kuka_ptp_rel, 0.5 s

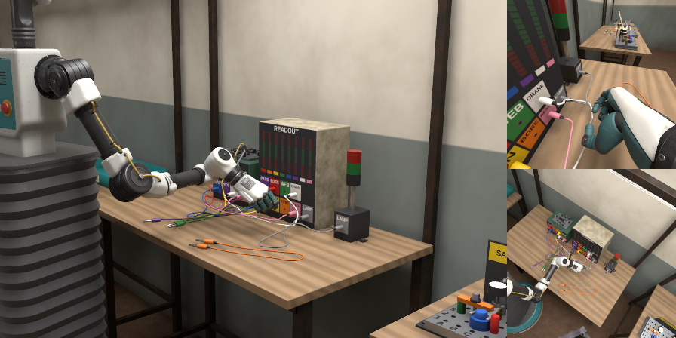R joints 7 28 83 -18 -71 121, 466 -545 929, 55 -14 -82, -26 -97 0, 12, tips 17 27 107, 17 66 108, 6 43 75, -10 40 67, -21 40 59. Torso joints 457. Base. Camera -990 -1556 1435, 79 58 -21, 59 -80 0

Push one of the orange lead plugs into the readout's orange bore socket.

PTP_REL {A1 -5.67, A2 16.89, A3 11.21, A4 36.86, A5 -10.95, A6 -30.07}
